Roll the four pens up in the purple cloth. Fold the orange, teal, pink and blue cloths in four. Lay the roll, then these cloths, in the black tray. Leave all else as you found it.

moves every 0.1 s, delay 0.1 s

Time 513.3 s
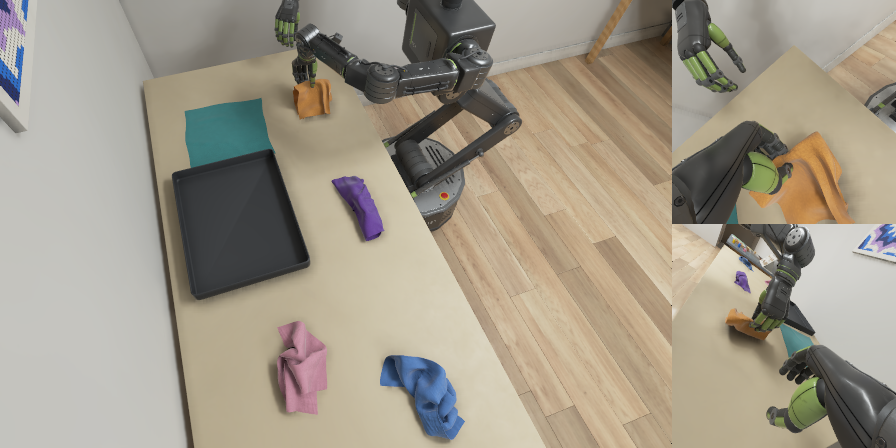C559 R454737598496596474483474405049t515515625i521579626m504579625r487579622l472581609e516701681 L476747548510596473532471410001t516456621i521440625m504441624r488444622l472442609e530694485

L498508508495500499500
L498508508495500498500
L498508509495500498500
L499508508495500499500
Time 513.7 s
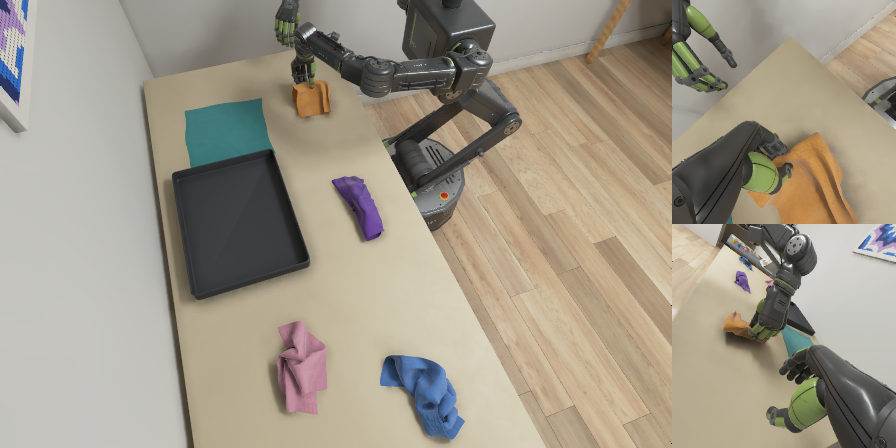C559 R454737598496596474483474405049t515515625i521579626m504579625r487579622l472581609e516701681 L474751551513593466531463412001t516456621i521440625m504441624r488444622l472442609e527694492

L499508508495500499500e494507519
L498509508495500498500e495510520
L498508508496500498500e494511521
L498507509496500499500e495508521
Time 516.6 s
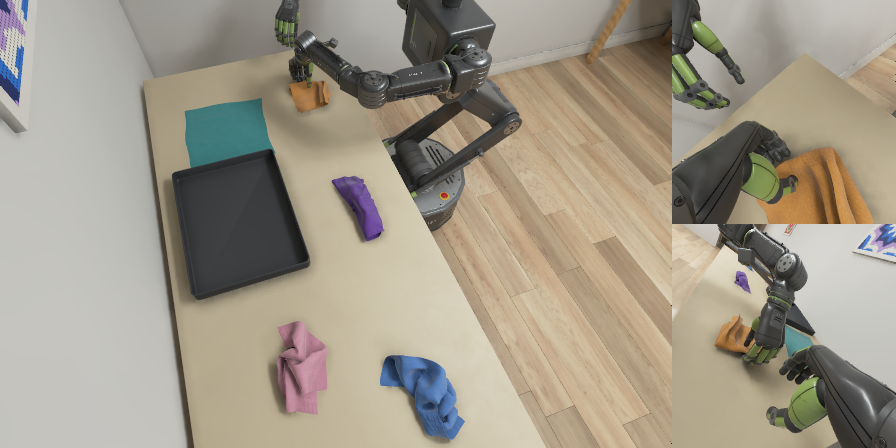C559 R454737598496596474483474405049t515515625i521579626m504579625r487579622l472581609e516700681 L470758566505599487534486407029t515475624i521431625m504431625r488430622l472429609e526708496

L500498502509500503500
L500498502507500502500t500504500i500497500m500497500r500497500l500496500
L500498503505500502500
L500498504i500498500m500497500r500498500l500497500
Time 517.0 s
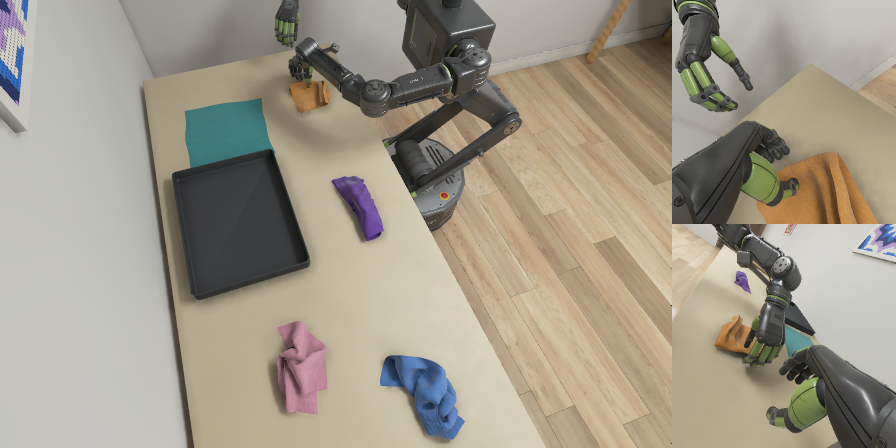C559 R454737598496596474483474405049t515515625i521579626m504579625r487579622l472581609e516700681 L469758567501600499534498406037t515479624i521427626m504427625r488427622l472425609e527713491

L500496504m500498500
L499495505t500502500i500498500m500498500r500498500
L499495505e497495507
L499494504t500502500i500498500m500498500r500498500l501498500e498493505
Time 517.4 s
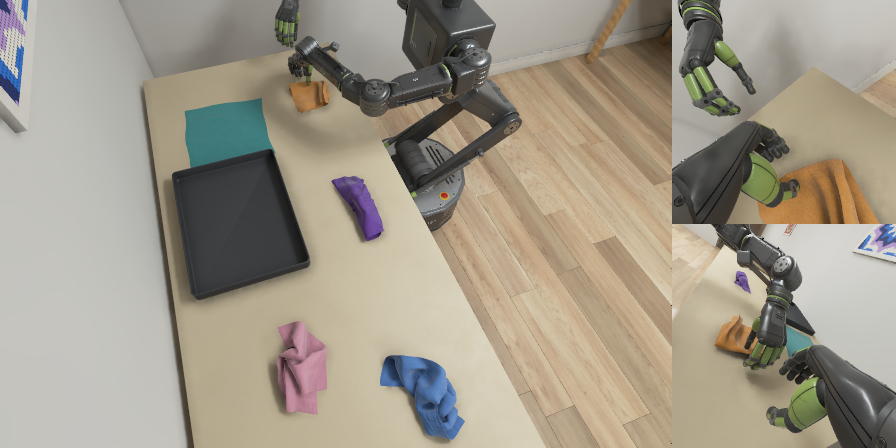C559 R454737598496596474483474405049t515515625i521579626m504579625r487579622l472581609e516701681 L468757570500600500534500406042t515481624i521425626m504425625r488424622l472423609e527712493

L500493503
R501498499 L501492501t500502500i500498500m500498500r500498500l500497500
L502488496
L504486491t500503500i500498500m500498500r500498500l500498500
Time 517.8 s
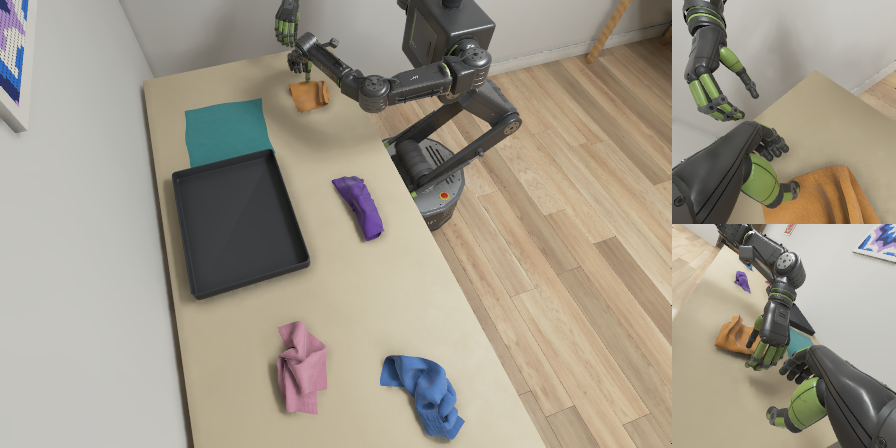C559 R454737598496596474483474405049t515515625i521579626m504579625r487579622l472581609e516701681 L468754571500600500533500406045t515483624i521423626m504423625r488423622l473420610e526710493

L505486489
L505486488t501502500i500498500m500498500r500498500l500498500
L505486487
L506487485500499500500t500502500i500498500m500498500r500498500
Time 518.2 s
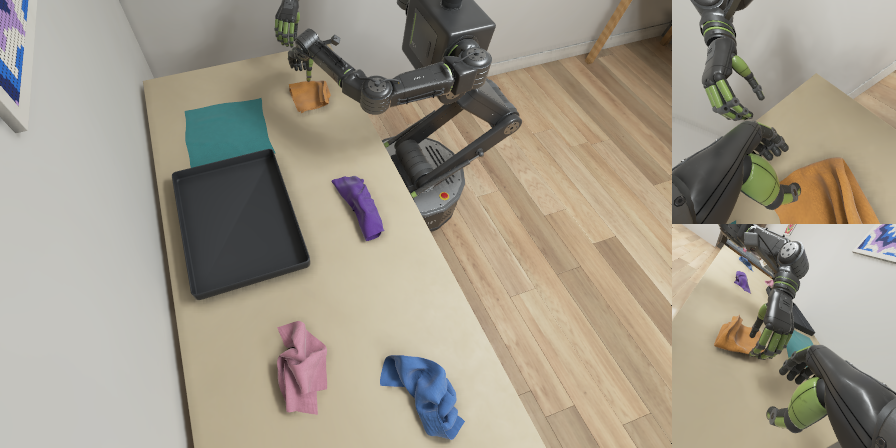C559 R454737598496596474483474405049t515515625i521579626m504579625r487579622l472581609e516701681 L470748566500600500534500406049t515485624i521421626m504421625r488421622l472418610e527708489

L506487482500495500500t500502500l500499500
L505487479500492500500t500502500i500498500r500498500l500499500
L504487477500490500500m500499500
L504488477501487500500t500502500i500498500m500499500r500498500l500499500
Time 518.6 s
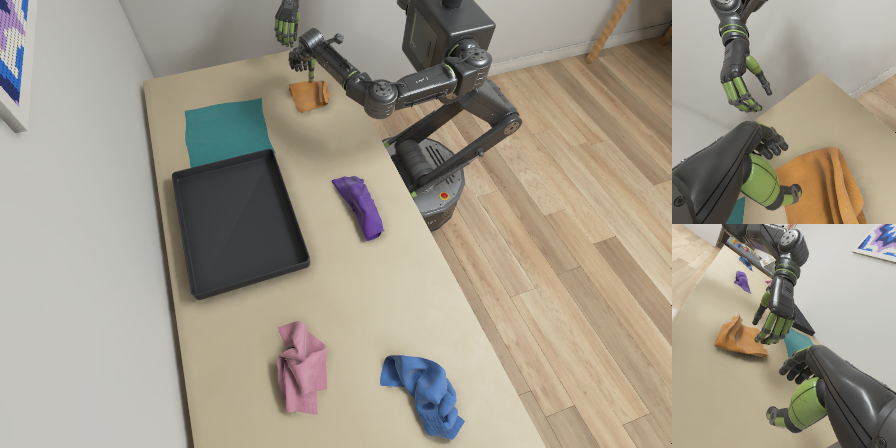C559 R454737598496596474483474405049t515515625i521579626m504579625r487579622l472581609e516701681 L471743558500600499542500409053t515487624i521419626m504419625r488419622l472417610e530705482

L505490477501486500500t500501500i500499500m500499500e511488480
L504491478500486500500
L503492481500488500500
L503494486500492500500
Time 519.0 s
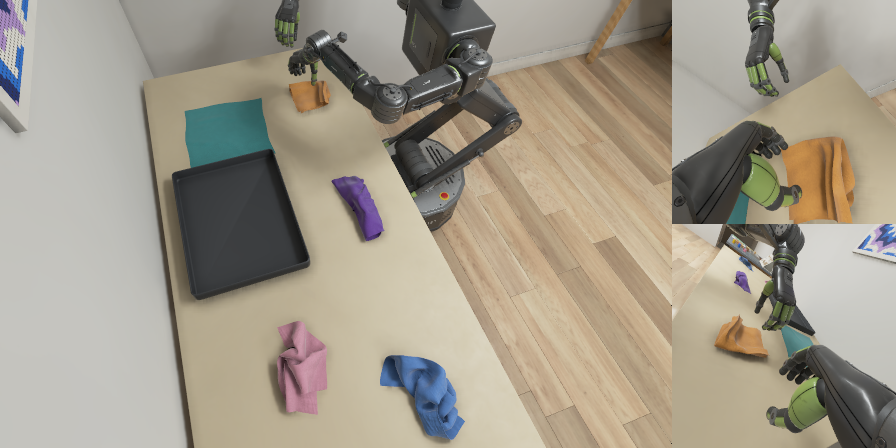C559 R454737598496596474483474405049t515515625i521579626m504579625r487579622l472581609e516701681 L472739548499600500559500420055t515488624i521418626m504418625r488417622l472416610e535701473

L502497493500496500500
L502499498
hold
L501499499
hold
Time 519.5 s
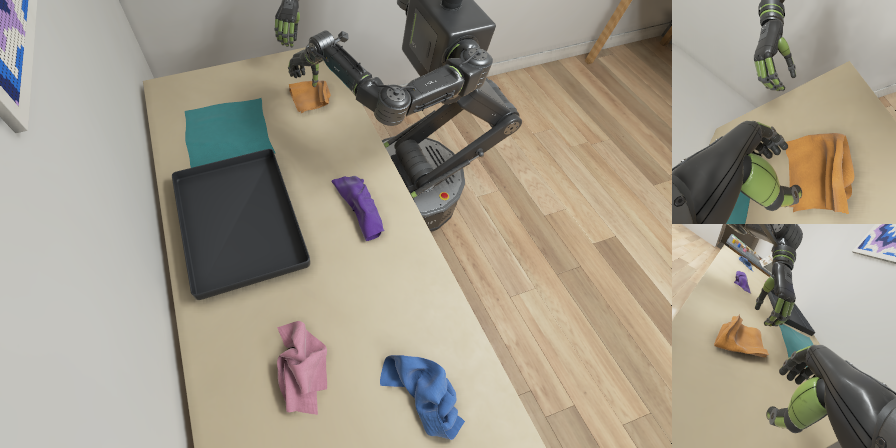C559 R454737598496596474483474405049t515515625i521579626m504579625r487579622l472581609e516701681 L473738546500600500564500423055t515488624i521418626m504418625r488417622l472416610e537700470

hold
L502499499499496499500
L503499498499492498500
L504499498499487497500
L504499497499483497500i500501500r500501500
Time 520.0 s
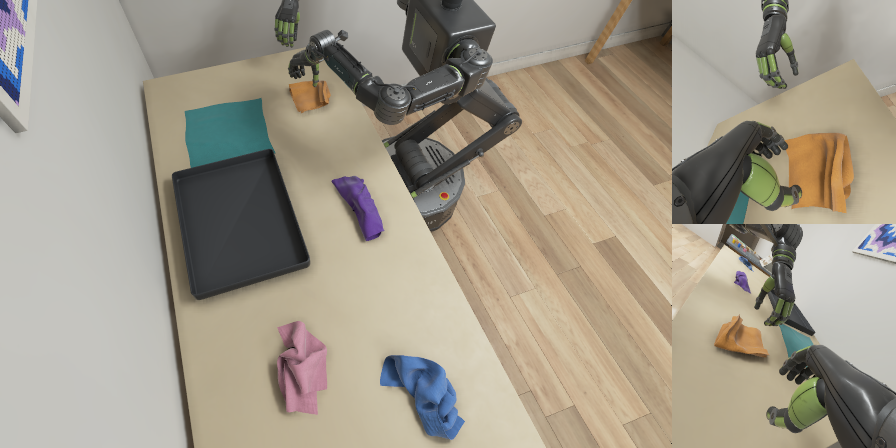C559 R454737598496596474483474405049t515515625i521579626m504579625r487579622l472581609e516701681 L473738545501600499568499427055t515488624i521418626m504418625r488417622l472416610e537699470

L504499497499482497500
L505500496499482497500t500498500l500501500
L505500497499482497500t500499500m500501500
L505500497499482496500t500499500r500501500
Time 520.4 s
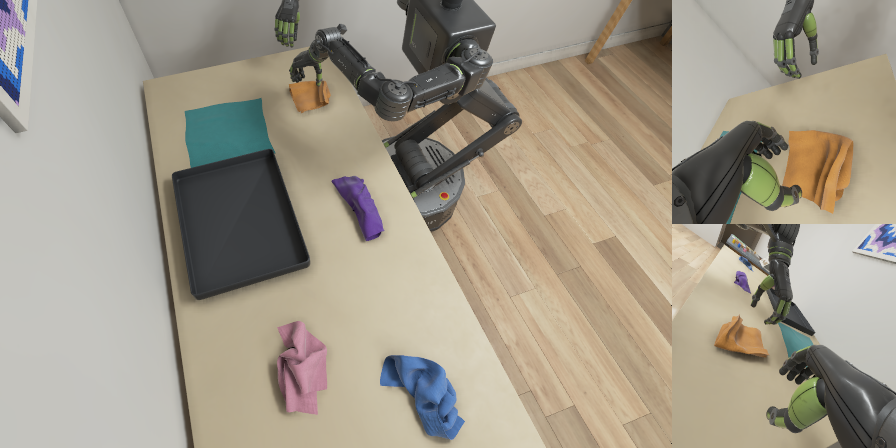C559 R454737598496596474483474405049t515515625i521579626m504579625r487579622l472581609e516701681 L475739544506600499585494447054t515488624i521419626m504418625r488418622l472416610e538695470

L506500497499482496500e498489505
L506501497499482497500t500499500i500501500e499489504
L506502497499483497500m500501500
L506502497499483496500r500501500l500501500
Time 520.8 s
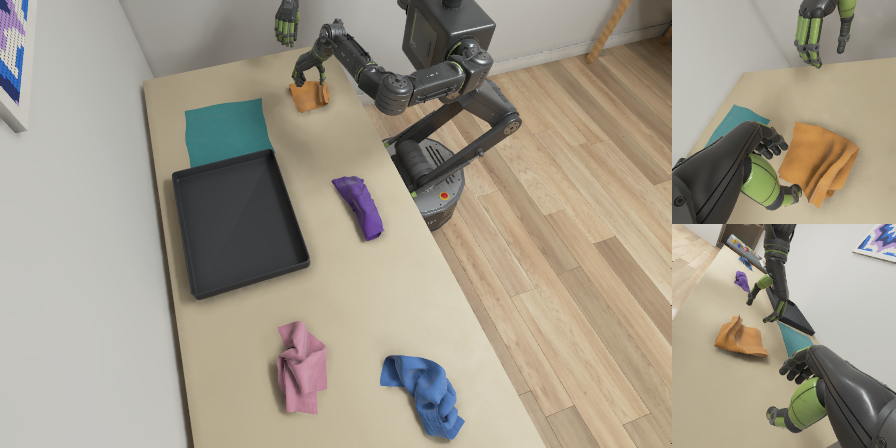C559 R454737598496596474483474405049t515515625i521579626m504579625r487579622l472581609e516700681 L477740543512599500596488475053t515487624i521419626m504419625r488419622l472417610e537691472

L506503497499482496500
L507503497499482496500t500499500i500501500
L508504497499482496500m500501500
L509506498499483497500
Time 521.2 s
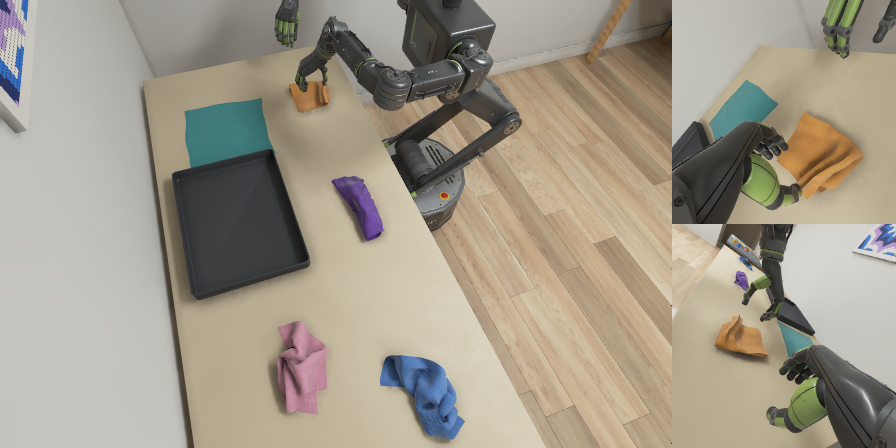C559 R454737598496596474483474405049t515515625i521579626m504579625r487579622l472581609e516700681 L480741542518598502598482502051t515486624i521420626m504420625r488420622l472418610e536689475

L510509500499487497500
L511510501499492498500
L509510501500496499500
L507509501e499500502
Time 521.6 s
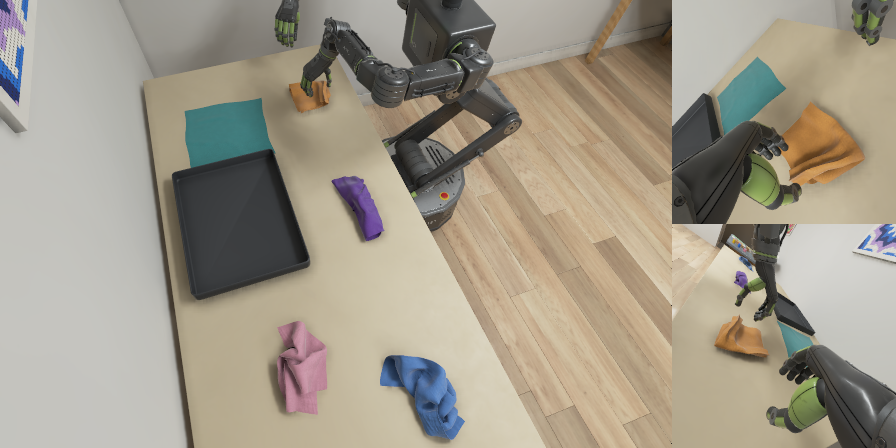C559 R454737598496596474483474405049t515515625i521579626m504579625r487579622l472581609e516700681 L484745542520598504596479519050t515486624i521420626m504421625r488420622l472418610e535690476

L506509501e499500502
L506509502e499505500
L506509502e499505500
L506509501e499505500
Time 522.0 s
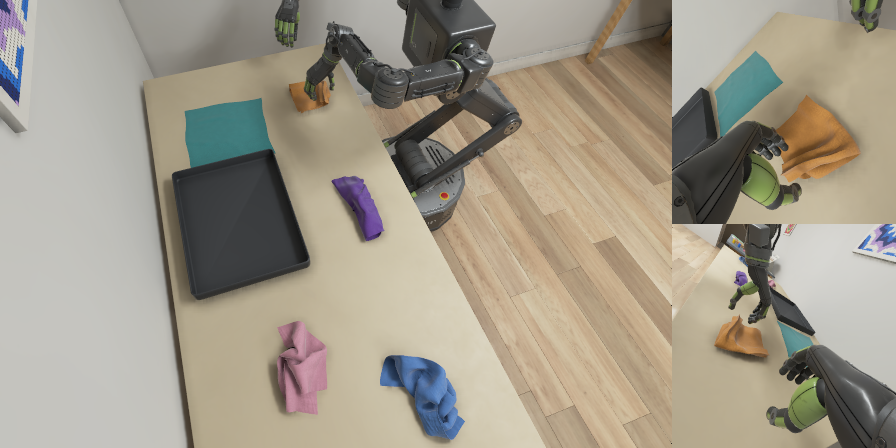C559 R454737598496596474483474405049t515515625i521579626m504579625r487579622l472581609e516701681 L486749542520598504596479520050t515486624i521420626m504421625r488420622l472418610e535691476

L507507501
L507505502
L507504502
L507503502
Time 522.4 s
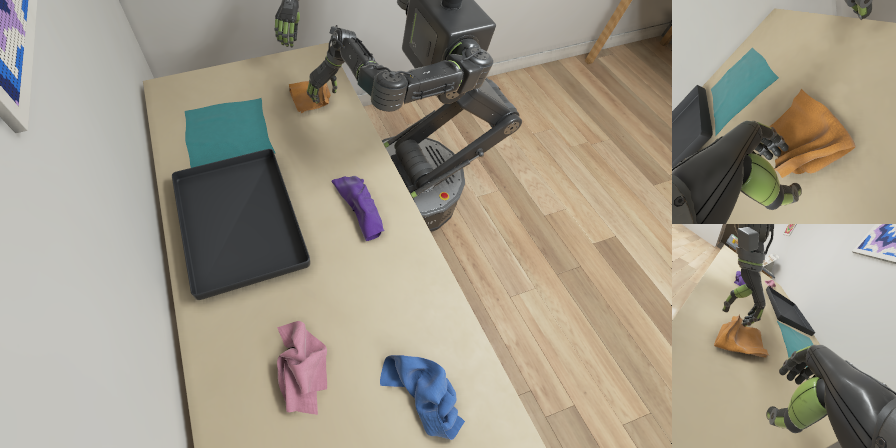C559 R454737598496596474483474405049t515515625i521579626m504579625r487579622l472581609e516700681 L488753543520598504596479520050t515486624i521420626m504421625r488420622l472418610e535692476

L507503502
L508503502
L508503503
L507503502
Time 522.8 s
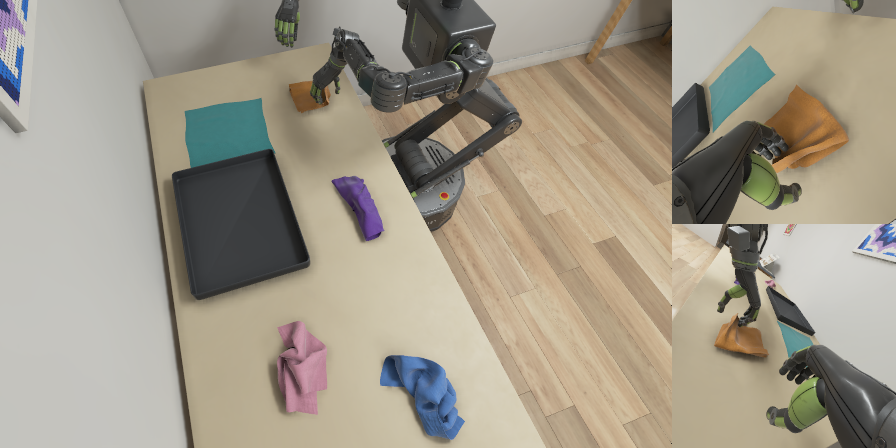C559 R454737598496596474483474405049t515515625i521579626m504579625r487579622l472581609e516700681 L491755544520598504596479519050t515486624i521420626m504421625r488420622l472418610e534693476

L507503502
L506502502
L506502502
L506502502
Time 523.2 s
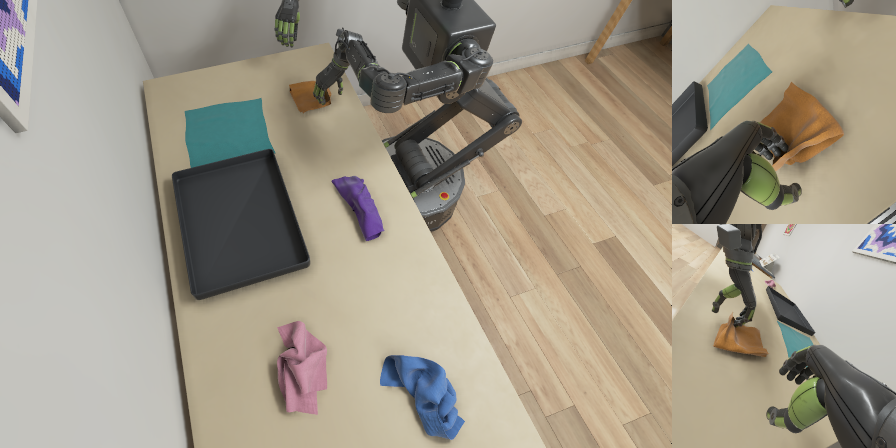C559 R454737598496596474483474405049t515515625i521579626m504579625r487579622l472581609e516700681 L493756546520598504596479519050t515486624i521420626m504421625r488420622l472418610e534694476

L506502501
L505502501
L504502501
L503501501
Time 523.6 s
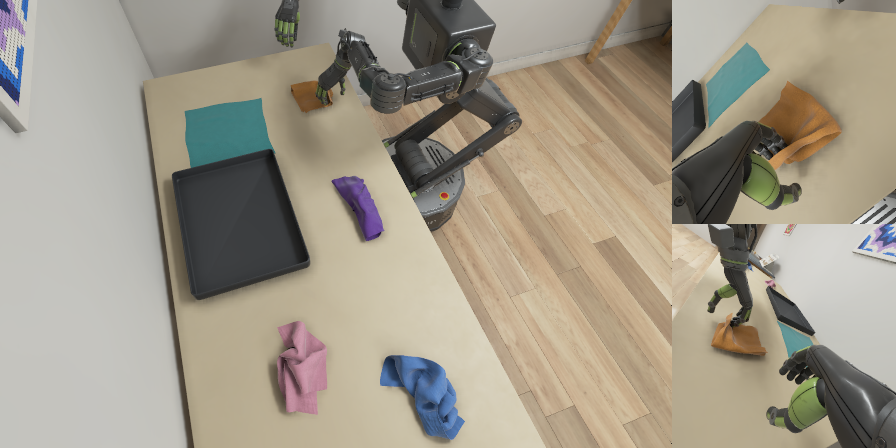C559 R454737598496596474483474405049t515515625i521579626m504579625r487579622l472581609e516700681 L495758546520598504596479519050t515486624i521420626m504421625r488420622l472418610e534695476

hold
L502500500m500499500
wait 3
L502498500
L502496500
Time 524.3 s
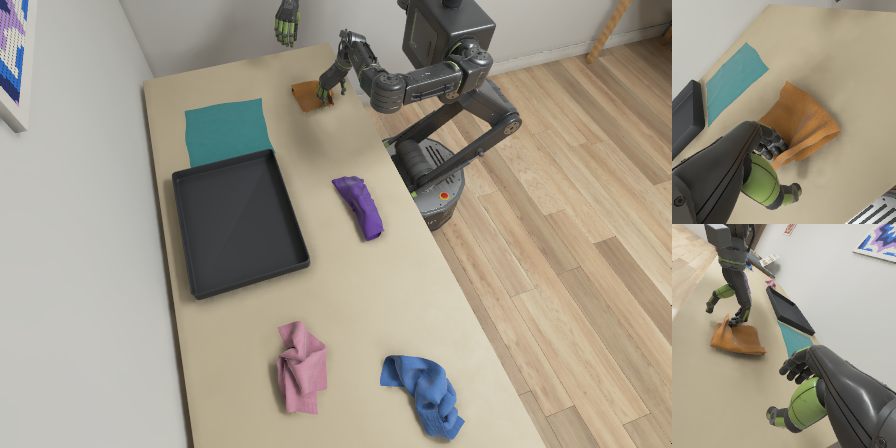C559 R454737598496596474483474405049t515515625i521579626m504579625r487579622l472581609e516700681 L496758547520598504596479520050t515486624i521420626m504421625r488420622l472418610e534695476

L501493500
L501491499
L501490499
L501490499t500501500i500499500
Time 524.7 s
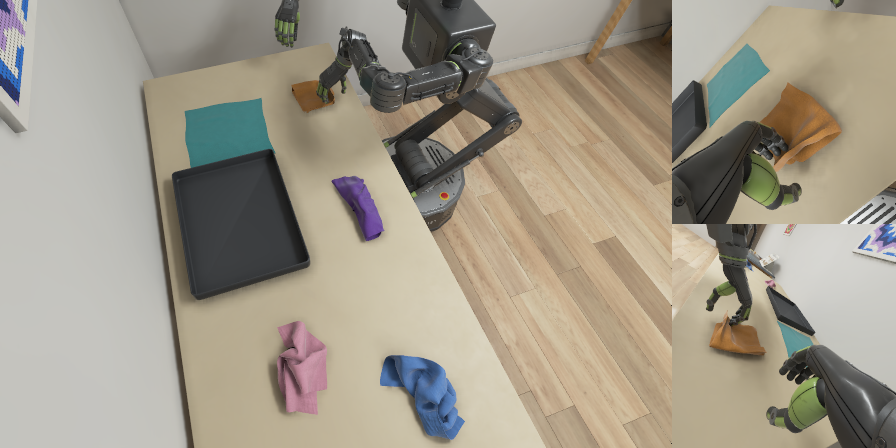C559 R454737598496596474483474405049t515515625i521579626m504579625r487579622l472581609e516700681 L496756547520598504596479519050t515486624i521421626m504420625r488420622l472418610e534694476

L500487497500500501500
L498484494499500503500t500502500i500498500m500498500r500498500l500498500e503489499
L495483491499500504500e505487496
L494484489499500505500t500503500i500497500m500497500r500497500l500497500
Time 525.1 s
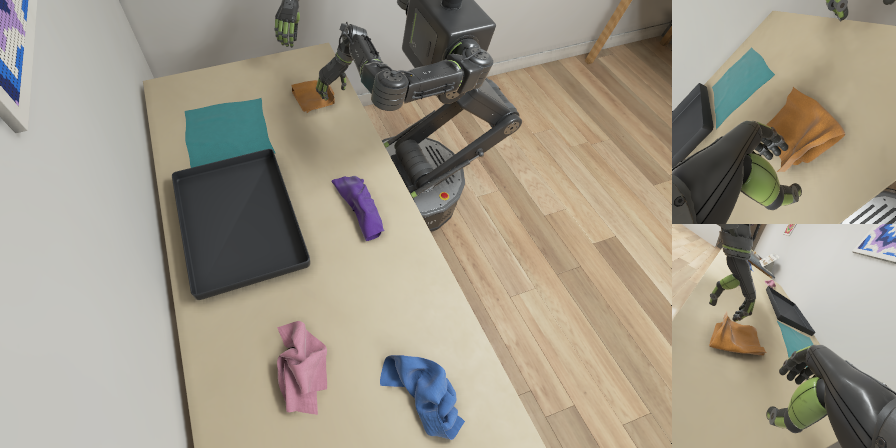C559 R454737598496596474483474405049t515515625i521579626m504579625r487579622l472581609e516701681 L495750545518598504596481520052t515487624i521420626m504420625r488419622l472417610e535690475

L493485486499500506500
L492486485499500506500t500503500i500497500m500497500r500497500l500497500
L491487484499500506500
L490488483499500505500t500503500i500498500m500497500r500497500l500498500
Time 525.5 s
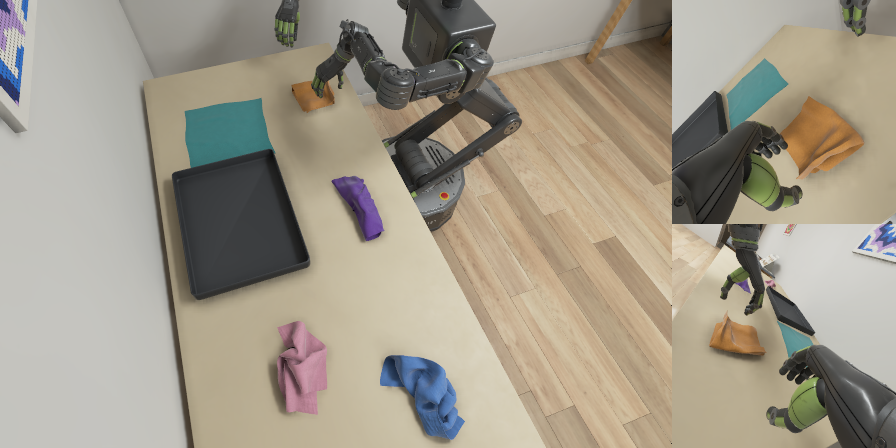C559 R454737598496596474483474405049t515515625i521579626m504579625r487579622l472581609e516700681 L491744540511599502597489520058t515489624i521417626m504417625r488416622l472414610e538687471

L489488482499500504500i500498500
L488489480499500504500t500503500i500498500m500498500r500498500l500499500
L487490478499500504500
L488491479499500504500i500498500m500499500r500499500l501499500
